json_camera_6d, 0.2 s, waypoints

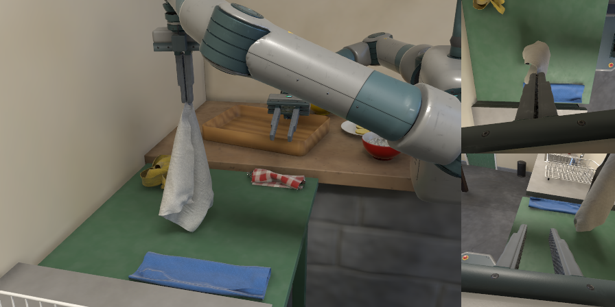R 147 -52 1371, -24 71 -66, -96 -8 27, 40. L -106 -138 1147, 4 90 43, 99 1 -12, 2. Base. Camera 694, -4 -92 -39
{"right": {"position": [0.147, -0.052, 1.371], "rotation": [-0.142, -0.698, -0.702, -0.960, -0.076, 0.269], "gripper": 0.040}, "left": {"position": [-0.106, -0.138, 1.147], "rotation": [0.108, -0.434, 0.894, 0.993, 0.010, -0.115], "gripper": 0.002}, "base": [0.000, 0.000, 0.000]}

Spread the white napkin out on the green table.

{"right": {"position": [0.145, -0.052, 1.362], "rotation": [-0.129, -0.745, -0.654, -0.960, -0.071, 0.271], "gripper": 0.040}, "left": {"position": [-0.085, -0.174, 1.110], "rotation": [0.107, -0.449, 0.887, 0.993, 0.003, -0.118], "gripper": 0.004}, "base": [0.000, 0.000, 0.000]}
